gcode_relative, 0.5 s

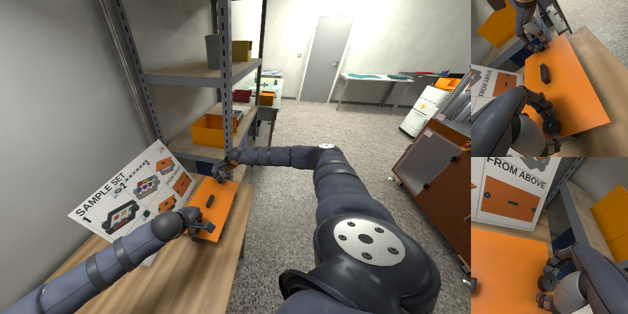R 604 -374 73, -1 -1 -100, 100 6 -1, 33, tips 16 23 124, 23 70 125, 6 71 125, -10 42 60, -22 40 54. L 453 -151 75, 0 0 -100, -72 69 0, 33, tips 14 -23 124, 24 -70 125, 6 -72 125, -10 -42 59, -22 -41 53. Base. Head -41 36. Camera 116 -57 637, 61 -52 -59, -65 -76 0

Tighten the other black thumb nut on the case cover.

T1 G91 G1 X0.8 Y-0.5 Z0.4 A0.1 B0.1 C36.2 S33.6
T1 M100 (ring) 0.1 -2.1 4.6
T1 M100 (little) 0.1 -1.3 2.2
T2 G91 G1 X0.4 Y-0.6 Z-0.1 A0.1 B-0.2 C36.3 S33.3
T2 M100 (thumb) 0.9 -0.2 1.0
T2 M100 (index) 0.0 -0.9 0.0
T2 M100 (middle) 1.0 -0.2 0.1
T2 M100 (ring) 0.2 3.0 4.9
T2 M100 (little) -0.3 0.5 5.0
